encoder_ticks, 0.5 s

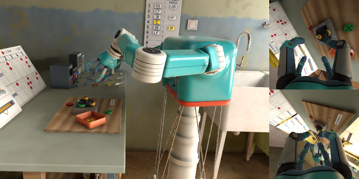R joints 35 61 -18 140 63 -66 -60, 427 -173 194, 58 59 -57, -67 73 8, 35, tips 0 -24 123, 24 0 123, 0 24 123, -24 0 123. L joints 80 51 -57 119 -117 80 -86, 497 94 198, 55 -28 -79, -84 -24 -50, 70, tips 0 42 123, 41 0 124, 0 -42 123, -41 0 123. Torso joints 380. Base. Camera 457 1114 431, -13 -95 -28, -99 12 5
2444,2741,1847,3638,2769,1296,1366,35,0,-24,123,24,0,123,0,24,123,-24,0,123,2954,2623,1401,3402,714,2955,1064,70,0,42,123,41,0,124,0,-42,123,-41,0,123,380,0,0,2048

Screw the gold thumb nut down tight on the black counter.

2444,2741,1847,3638,2769,1296,1366,35,0,-23,123,24,0,123,0,24,123,-24,0,123,2898,2651,1412,3551,490,2967,1265,70,0,42,123,41,0,124,0,-42,123,-41,0,123,380,0,0,2048
